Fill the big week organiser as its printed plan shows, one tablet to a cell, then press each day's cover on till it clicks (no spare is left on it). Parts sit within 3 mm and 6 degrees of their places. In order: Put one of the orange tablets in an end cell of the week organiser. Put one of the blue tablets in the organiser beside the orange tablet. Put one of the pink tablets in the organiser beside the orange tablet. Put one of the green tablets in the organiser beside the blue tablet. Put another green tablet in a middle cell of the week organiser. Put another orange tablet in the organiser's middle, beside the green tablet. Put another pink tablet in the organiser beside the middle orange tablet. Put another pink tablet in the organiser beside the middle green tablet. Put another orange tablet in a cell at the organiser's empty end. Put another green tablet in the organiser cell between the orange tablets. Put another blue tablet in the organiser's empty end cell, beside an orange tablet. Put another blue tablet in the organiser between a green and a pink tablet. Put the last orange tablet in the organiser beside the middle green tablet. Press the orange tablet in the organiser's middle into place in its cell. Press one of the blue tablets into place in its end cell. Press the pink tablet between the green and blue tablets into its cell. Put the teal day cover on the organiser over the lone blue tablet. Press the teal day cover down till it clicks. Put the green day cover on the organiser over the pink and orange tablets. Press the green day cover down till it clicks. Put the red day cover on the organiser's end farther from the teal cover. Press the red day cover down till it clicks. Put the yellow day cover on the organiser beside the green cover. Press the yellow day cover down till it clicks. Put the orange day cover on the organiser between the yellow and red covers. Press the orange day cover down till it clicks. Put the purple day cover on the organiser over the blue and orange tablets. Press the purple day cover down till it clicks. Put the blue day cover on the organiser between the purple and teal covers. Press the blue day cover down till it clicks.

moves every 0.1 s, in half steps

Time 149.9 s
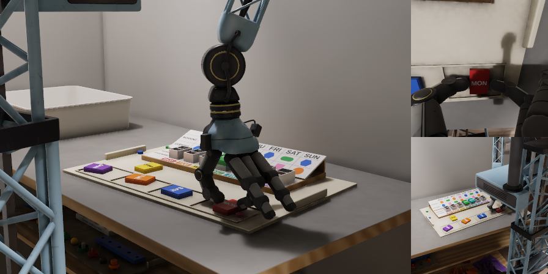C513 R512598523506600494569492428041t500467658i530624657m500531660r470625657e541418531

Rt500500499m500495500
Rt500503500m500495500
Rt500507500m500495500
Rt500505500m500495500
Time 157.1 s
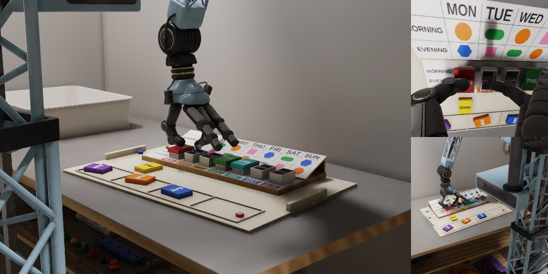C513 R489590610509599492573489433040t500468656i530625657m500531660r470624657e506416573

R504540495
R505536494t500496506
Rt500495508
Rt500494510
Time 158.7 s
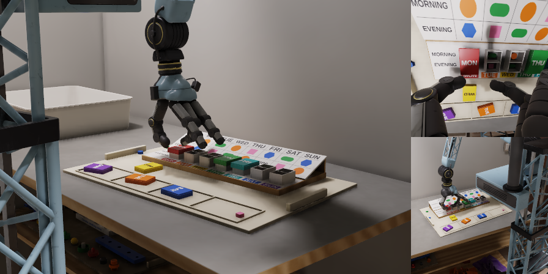C513 R479587603507600493571490430047t500461664i530625657m500531660r470624657e499409575

R419530457500504503500t500506494e426506549
R438532466500504503500t500503497e439514542
R462526477e465518527
R480520487502502501500
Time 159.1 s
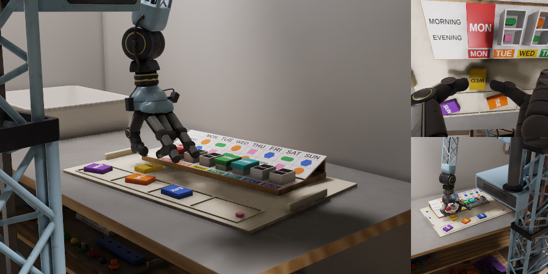C513 R466593596506600494570492429041t500466658i530625657m500531660r470624657e486411584

R492512494
hold
hold
hold
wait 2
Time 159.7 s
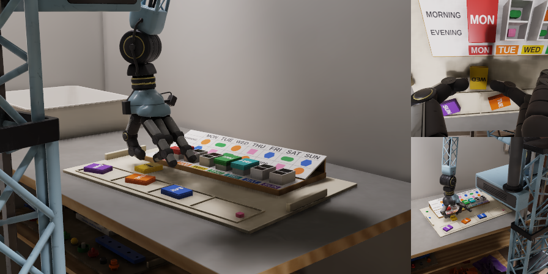C513 R464594596505600494569492428041t500467658i530625657m500531660r470624657e486413585

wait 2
R498512499
R497524498
R497526498
R500518500
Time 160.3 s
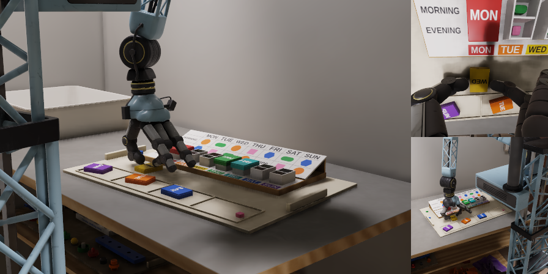C513 R464598595505600494569492428041t500467658i530625657m500531660r470624657e486416586

hold
hold
hold
Rt500503500m500499500
Rt500506500m500495500
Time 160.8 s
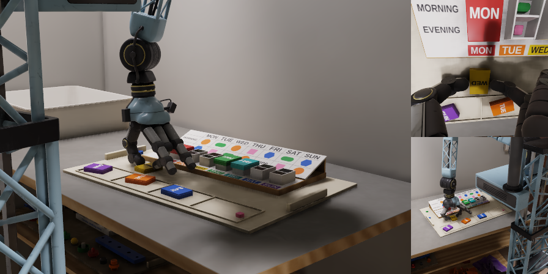C513 R464599595505600494569492428041t500467658i530625657m500531660r470624657e486417586

hold
Rt500504500m500495500
Rt500499499m500499499r500500501
Rt500500499i500497503m500497499r500496504
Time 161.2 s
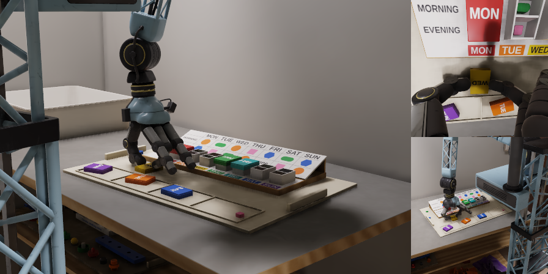C513 R464598595505600494569492428035t500470658i530625657m500528660r470625657e486417586

Rt500501499i500495504m500496499r500493506
Ri500494505m500497499r500493506
Ri500495504r500494505
Ri500494504r500494504
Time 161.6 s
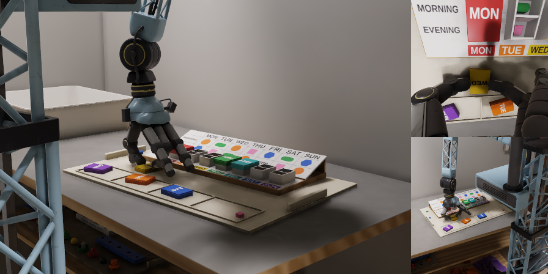C513 R464598595505600494569492428034t500470658i530618663m500527659r470617664e486417586

Ri500495504r500496503
Ri500495503r500497502
R500492500500498500500i500496503r500497502
R503476500500494500500
